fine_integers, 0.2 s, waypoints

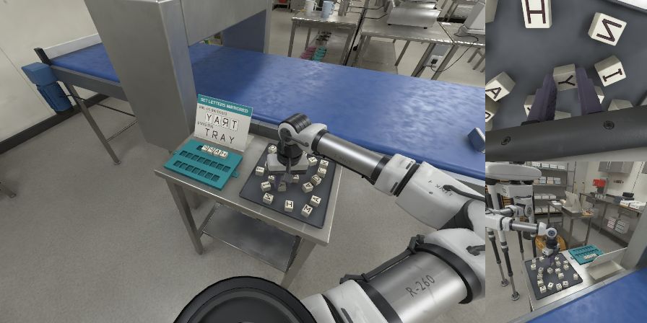R 666 -114 28, 1 0 -100, -7 100 0, 25. Base. Head 2 46. Camera 251 2 559, 70 2 -72, 3 -100 0
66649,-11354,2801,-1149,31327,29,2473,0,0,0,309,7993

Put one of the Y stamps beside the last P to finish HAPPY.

66648,-11354,3901,-1149,31327,26,0,-7,-16,1,309,7993
